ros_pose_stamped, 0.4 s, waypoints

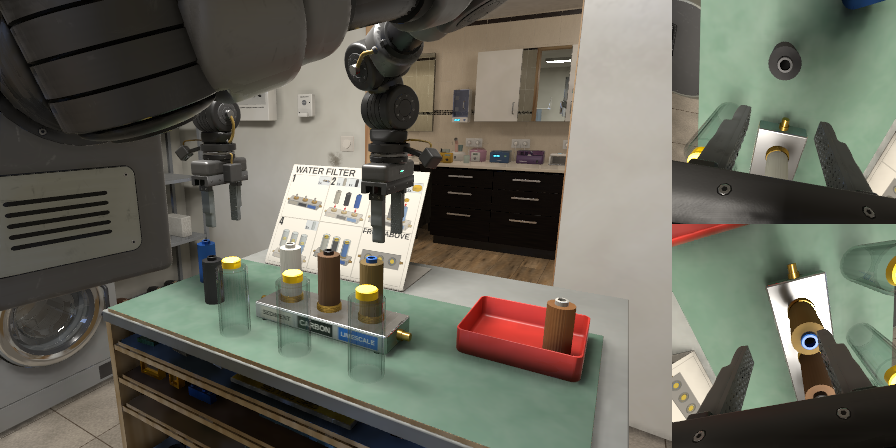R 564 -99 206, 1 0 -100, -98 -19 -1, 60. L 448 237 200, 1 -1 -100, 98 20 0, 60. Base. Camera -55 -561 402, 71 67 -23, 69 -73 -1
right_pose: {position: {x: 0.5638, y: -0.0992, z: 0.2061}, orientation: {x: -0.771, y: 0.637, z: -0.003, w: 0.002}}
right_gripper: {position: 0.0601}
left_pose: {position: {x: 0.4483, y: 0.2372, z: 0.1996}, orientation: {x: 0.634, y: 0.774, z: 0.000, w: 0.004}}
left_gripper: {position: 0.0600}
base: {forward: 0.0000, left: 0.0000, turn_left: 0.000}

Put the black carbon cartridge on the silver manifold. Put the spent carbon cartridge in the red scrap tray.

right_pose: {position: {x: 0.5192, y: 0.0025, z: 0.2014}, orientation: {x: -0.771, y: 0.637, z: -0.001, w: 0.002}}
left_pose: {position: {x: 0.4351, y: 0.2719, z: 0.1606}, orientation: {x: 0.634, y: 0.774, z: 0.000, w: 0.002}}
base: {forward: -0.0001, left: 0.0000, turn_left: 0.000}
